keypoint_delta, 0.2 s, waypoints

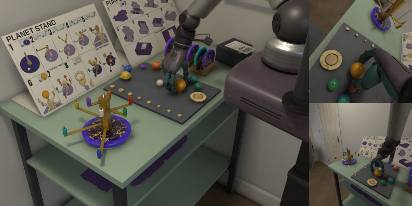R 95 716 1194, 17 97 17, -67 24 -70, 60, tips 15 9 124, 24 85 126, 6 85 125, -10 40 66, -21 39 59. Base. Camera 764, 0 56 83, 100 0 0

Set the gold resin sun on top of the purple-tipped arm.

R500499500479508477521493522t500515499i500488500m500488500r500500499l500500500 B500500500
